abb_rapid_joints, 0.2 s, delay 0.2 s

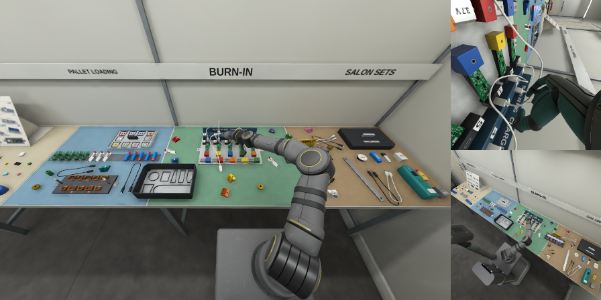R joints 32 67 57 85 13 -2 -132, 683 133 92, 77 -9 -63, 19 98 10, 18, tips 13 18 90, 14 60 91, 5 38 58. Torso joints 550. Base. Head 0 48. Camera 19 159 701, 67 0 -74, 0 -100 0
MoveAbsJ [32.4,66.7,57.2,84.7,13.4,-2.4,-131.8], vmax, fine, tool0;
g_MoveTo 17.8;
Set_thumb [13.1,18.4,90.3];
Set_index [14.4,60.1,91.3];
Set_middle [5.1,37.6,58.4];
Set_torso [550.3];
Set_base [0.0,0.0,0.0];
Set_head [0.0,48.1];

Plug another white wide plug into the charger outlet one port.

MoveAbsJ [31.6,49.5,48.6,82.0,22.5,28.8,-122.6], vmax, fine, tool0;
g_MoveTo 16.0;
Set_thumb [13.6,19.3,90.3];
Set_index [14.5,59.9,91.6];
Set_middle [5.1,37.0,61.4];
Set_torso [547.9];
